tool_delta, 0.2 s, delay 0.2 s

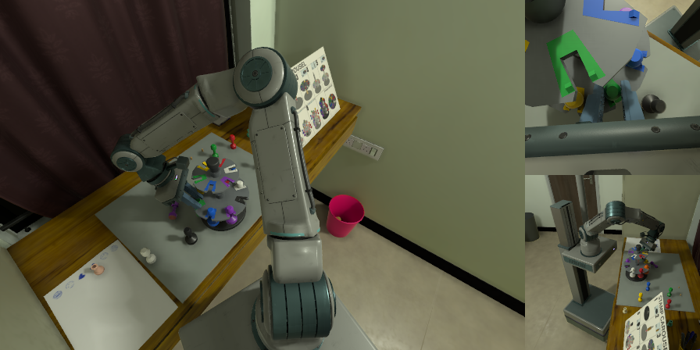R -190 581 410, 50 86 1, 0 0 -100, 20. Base. Camera 697, 0 75 66, 100 0 0

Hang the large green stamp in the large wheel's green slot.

R499499502500500500510 B500500500
